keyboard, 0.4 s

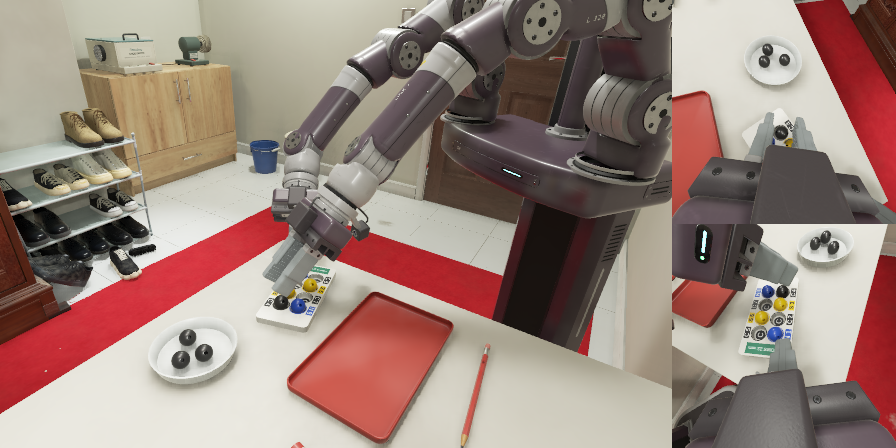R -62 385 616, -1 64 -77, -100 0 2, 0. L -75 354 497, -59 74 -33, -49 1 87, 29. Camera 1193, 1 46 89, 100 -3 0

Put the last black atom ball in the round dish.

L> f7
